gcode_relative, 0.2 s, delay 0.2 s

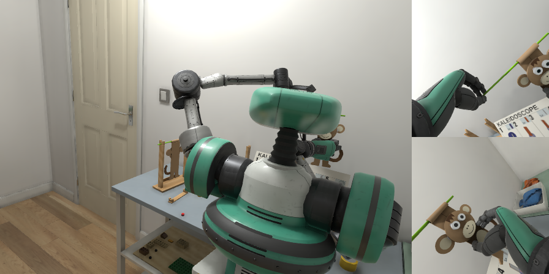R 543 -35 397, 98 16 -9, 16 -99 1, 39, tips 13 19 124, 23 72 125, 6 75 125, -11 43 56, -22 42 51. L 534 124 508, 47 10 -88, -88 1 -47, 0, tips 16 -39 125, 24 -55 125, 6 -52 125, -10 -43 55, -22 -42 51. Base. Camera -611 -165 677, 83 49 -27, 53 -85 8

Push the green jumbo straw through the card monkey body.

T1 G91 G1 X-2.5 Y19.9 Z-1.0 A0.0 B0.0 C0.0 S23.9
